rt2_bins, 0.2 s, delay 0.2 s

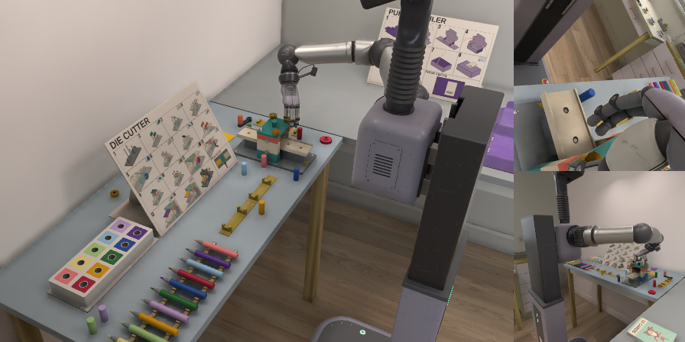R 424 -277 125, 0 0 -100, -50 87 0, 37, tips 11 12 105, 20 62 105, 6 62 105, -8 34 55. Base. Camera -170 1081 1007, 38 -71 -59, -88 -47 0

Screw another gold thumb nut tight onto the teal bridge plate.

0 137 137 128 128 128 128 153 128 129 128 128 128 128 128 128 128 128 128 128 128 128 128
